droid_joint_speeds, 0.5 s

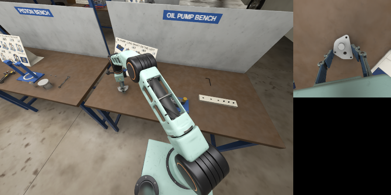R joints -43 65 6 53 -6 62 113, 493 474 21, -1 0 -100, 90 43 -1, 69. Torso joints 395. Base. Camera -9 151 671, 56 13 -82, 22 -98 0

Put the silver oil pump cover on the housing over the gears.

[0.04, -0.16, 0.03, 0.14, -0.02, 0.02, -0.16, 0.57, 0.000, 0.000, 0.000, 0.000]
